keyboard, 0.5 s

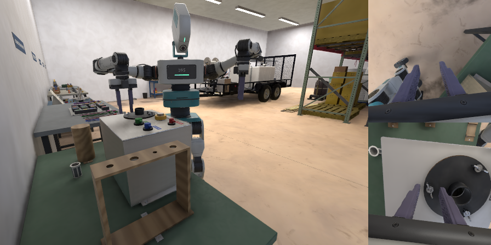R -311 191 888, 0 100 0, 84 0 55, 45. L 308 133 941, 0 100 0, -22 0 -98, 47. Base. Camera 522, 0 28 96, 100 2 0

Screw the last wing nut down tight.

R> x44
